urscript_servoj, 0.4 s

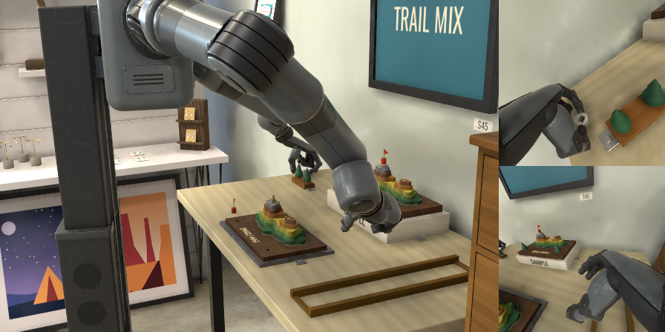R joints 43 78 -82 114 128 -3 -8, 461 -164 120, -16 65 -74, 97 24 0, 64, tips 17 6 124, 27 87 125, 6 87 125, -13 41 66. L joints 10 64 -34 62 99 -25 -20, 493 579 7, 1 -15 -99, -99 -13 1, 9, tips 16 -28 107, 25 -63 109, 6 -44 67, -13 -40 60. Torso joints 834. Base. Camera 111 -1261 566, 10 96 -27, 99 -11 -3
servoj([0.7554, 1.3687, -1.4319, 1.9824, 2.2365, -0.0579, -0.1311]) # right
rq_move(85) # right
set_thumb([0.017, 0.006, 0.124]) # right
set_index([0.027, 0.087, 0.125]) # right
set_middle([0.006, 0.087, 0.125]) # right
set_ring([-0.013, 0.041, 0.066]) # right
servoj([0.1709, 1.1139, -0.5858, 1.0761, 1.7346, -0.4303, -0.3483]) # left
rq_move(231) # left
set_thumb([0.016, -0.028, 0.107]) # left
set_index([0.025, -0.063, 0.109]) # left
set_middle([0.006, -0.044, 0.067]) # left
set_ring([-0.013, -0.040, 0.060]) # left
set_torso([0.834])
set_base([0.000, 0.000, 0.0000])

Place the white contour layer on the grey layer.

servoj([0.7601, 1.3687, -1.4366, 1.9828, 2.2366, -0.0566, -0.1292]) # right
set_thumb([0.017, 0.007, 0.124]) # right
set_index([0.028, 0.086, 0.125]) # right
set_middle([0.006, 0.087, 0.124]) # right
servoj([-0.0298, 1.3668, -0.6161, 1.5271, 1.2007, -0.2900, 0.4638]) # left
rq_move(255) # left
set_thumb([0.018, -0.034, 0.105]) # left
set_index([0.024, -0.055, 0.105]) # left
set_middle([0.006, -0.045, 0.063]) # left
set_ring([-0.013, -0.041, 0.057]) # left
set_base([0.000, 0.000, 0.0001])
